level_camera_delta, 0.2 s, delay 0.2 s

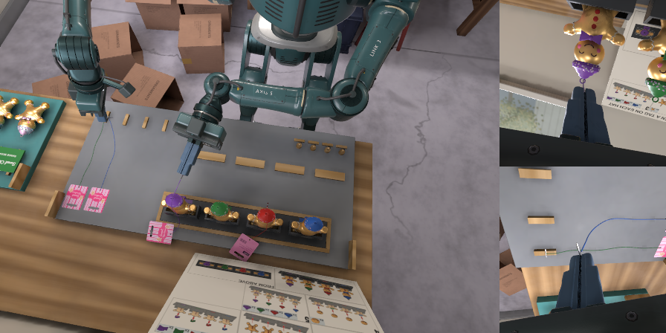R -390 624 378, -24 96 -11, 13 -8 -99, 1. L -147 580 211, -36 21 -91, 93 0 -37, 1. Base. Camera 746, 0 94 35, 100 -1 0

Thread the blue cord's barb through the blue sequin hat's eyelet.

R501445450491467506499 L498533490521500492499
